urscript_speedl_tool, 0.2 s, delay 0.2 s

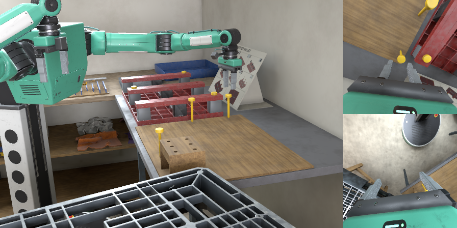R -370 240 1244, 0 100 0, 29 0 96, 110. L 236 418 1743, -1 100 0, -48 -1 88, 43. Base. Camera 576, -1 29 96, 100 4 0

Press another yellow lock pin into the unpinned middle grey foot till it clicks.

speedl(in_tool([0.000, 0.000, 0.000, 0.00, 0.00, 0.00]), a=5) # right
rq_move(0) # right
speedl(in_tool([0.002, -0.004, 0.010, 0.00, 0.00, 0.00]), a=5) # left
rq_move(156) # left
set_base([0.000, 0.000, 0.00])
